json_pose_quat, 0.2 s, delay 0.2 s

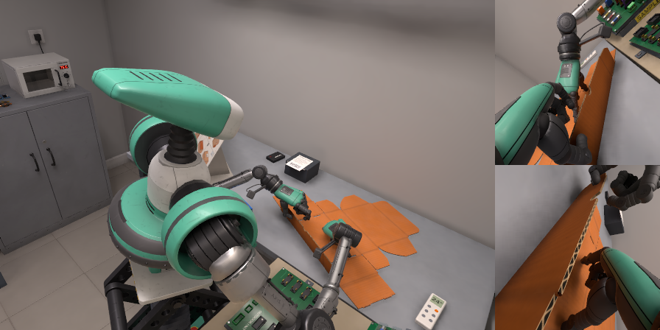R 554 -85 9, 50 0 -87, 6 100 3, 71, tips 8 -10 122, 15 108 123, 6 44 75, -10 41 66, -22 39 60. L 456 23 64, 32 -29 -90, -39 82 -41, 29, tips 16 -17 107, 16 -77 108, 6 -44 74, -10 -40 66, -21 -39 60. Base. Camera -129 -663 843, 39 75 -54, 90 -44 5
{"right": {"position": [0.554, -0.085, 0.009], "rotation": [0.258, 0.031, 0.966, 0.006], "gripper": 0.071, "thumb": [0.008, -0.010, 0.122], "index": [0.015, 0.108, 0.123], "middle": [0.006, 0.044, 0.075], "ring": [-0.010, 0.041, 0.066], "little": [-0.022, 0.039, 0.060]}, "left": {"position": [0.456, 0.023, 0.064], "rotation": [0.124, -0.232, 0.947, -0.185], "gripper": 0.029, "thumb": [0.016, -0.017, 0.107], "index": [0.016, -0.077, 0.108], "middle": [0.006, -0.044, 0.074], "ring": [-0.010, -0.040, 0.066], "little": [-0.021, -0.039, 0.060]}, "base": [0.000, 0.000, 0.000]}

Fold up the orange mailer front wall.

{"right": {"position": [0.552, -0.089, -0.017], "rotation": [0.244, 0.028, 0.969, -0.005], "gripper": 0.056, "thumb": [0.019, -0.008, 0.123], "index": [0.024, 0.104, 0.125], "middle": [0.006, 0.043, 0.076], "little": [-0.021, 0.039, 0.060]}, "left": {"position": [0.469, 0.049, 0.052], "rotation": [0.068, -0.213, 0.967, -0.121], "thumb": [0.016, -0.016, 0.106], "middle": [0.006, -0.044, 0.073], "ring": [-0.010, -0.041, 0.065]}}
